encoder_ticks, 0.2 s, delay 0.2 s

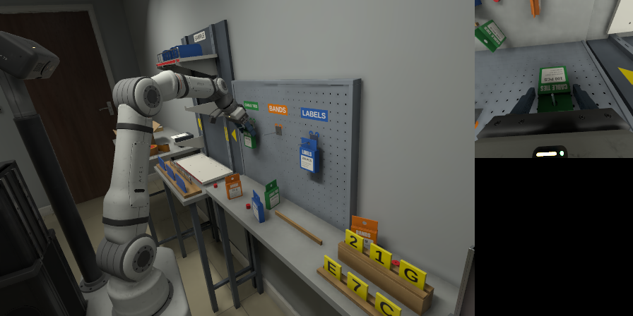R joints -40 18 83 -19 54 40, 581 356 259, 50 6 -87, -13 99 0, 76. Torso joints 330. Base. Camera 170 -624 543, 32 88 -35, 92 -38 -13
1595,2258,2989,1828,2666,2506,76,330,0,0,2048

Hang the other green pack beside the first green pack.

1569,2203,3055,1804,2697,2588,90,330,0,0,2048
